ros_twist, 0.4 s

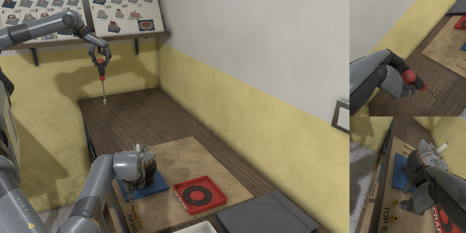R 431 -110 82, 0 0 -100, 44 90 0, 7, tips 17 30 124, 25 63 125, 6 44 75, -13 40 66. L 499 447 398, 0 0 -100, -94 34 0, 20, tips 16 -28 124, 25 -67 125, 6 -60 123, -14 -43 57. Base. Camera 223 -862 738, 40 81 -43, 89 -45 -2

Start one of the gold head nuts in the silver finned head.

right_twist: {linear: {x: -0.001, y: 0.000, z: -0.025}, angular: {x: 0.00, y: -0.01, z: 0.30}}
right_gripper: {position: 0.007}
right_thumb: {thumb_x: 0.000, thumb_y: 0.000, thumb_z: 0.000}
right_index: {index_x: 0.000, index_y: 0.000, index_z: 0.000}
right_middle: {middle_x: 0.000, middle_y: 0.000, middle_z: 0.000}
right_ring: {ring_x: 0.000, ring_y: 0.000, ring_z: 0.000}
left_twist: {linear: {x: 0.000, y: 0.000, z: 0.000}, angular: {x: 0.00, y: 0.00, z: 0.00}}
left_gripper: {position: 0.005}
left_thumb: {thumb_x: 0.000, thumb_y: 0.000, thumb_z: 0.000}
left_index: {index_x: 0.000, index_y: 0.000, index_z: 0.000}
left_middle: {middle_x: 0.000, middle_y: 0.000, middle_z: 0.000}
left_ring: {ring_x: 0.000, ring_y: 0.000, ring_z: 0.000}
cmd_vel: {linear: {x: 0.000, y: 0.000}, angular: {z: 0.000}}
